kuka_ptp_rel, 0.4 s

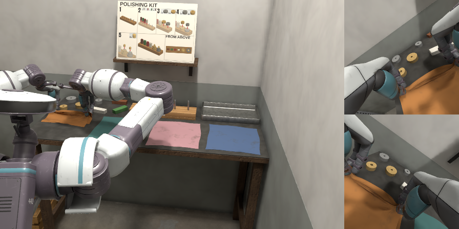R joints -35 146 82 96 65 -79 77, 894 -76 839, 0 0 -100, 98 -20 0, 0, tips 22 39 153, 29 57 153, 7 57 153. L joints 134 37 -81 90 66 -73 43, 931 109 849, 0 1 -100, -98 19 0, 0, tips 21 -49 153, 30 -65 155, 5 -65 153. Torso joints 170. Base. Camera -730 -387 1582, 90 -8 -43, -8 -100 3

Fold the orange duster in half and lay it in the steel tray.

R: PTP_REL {A1 2.47, A2 -0.03, A3 1.28, A4 0.37, A5 1.56, A6 -2.10, A7 -0.80}
L: PTP_REL {A1 1.81, A2 0.74, A3 1.44, A4 1.38, A5 1.14, A6 -1.79, A7 -0.19}
SET_torso({t1 -2.7})
